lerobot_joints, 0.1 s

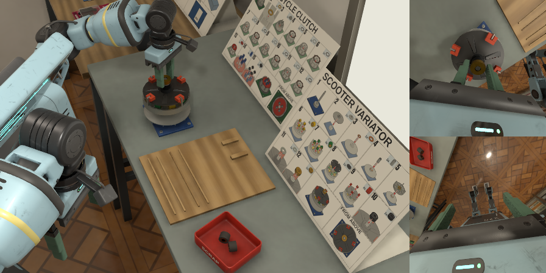R joints 158 15 -81 93 -50 104 -94, 365 -20 1203, 0 0 -100, 0 -100 0, 110. L joints -52 64 101 107 92 -109 -21, 233 640 988, 0 0 -100, -20 -98 0, 38. Torso joints 376. Base. Camera 750 -456 1946, -24 67 -70, 94 34 0
{"right_j1.pos": 158.4, "right_j2.pos": 15.3, "right_j3.pos": -81.3, "right_j4.pos": 93.3, "right_j5.pos": -50.1, "right_j6.pos": 104.2, "right_j7.pos": -93.8, "right_grip.pos": 100, "left_j1.pos": -51.5, "left_j2.pos": 64.2, "left_j3.pos": 100.7, "left_j4.pos": 106.7, "left_j5.pos": 91.8, "left_j6.pos": -109.4, "left_j7.pos": -20.8, "left_grip.pos": 35, "t1.pos": 375.8, "forward.pos": 0.0, "left.pos": 0.0, "turn_left.pos": 0.0}

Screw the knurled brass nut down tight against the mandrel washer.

{"right_j1.pos": 158.5, "right_j2.pos": 15.2, "right_j3.pos": -81.2, "right_j4.pos": 93.2, "right_j5.pos": -50.0, "right_j6.pos": 104.3, "right_j7.pos": -93.8, "right_grip.pos": 100, "left_j1.pos": -52.7, "left_j2.pos": 64.0, "left_j3.pos": 101.6, "left_j4.pos": 106.7, "left_j5.pos": 92.2, "left_j6.pos": -108.8, "left_j7.pos": 6.7, "left_grip.pos": 35, "t1.pos": 374.9, "forward.pos": 0.1, "left.pos": 0.0, "turn_left.pos": 0.0}
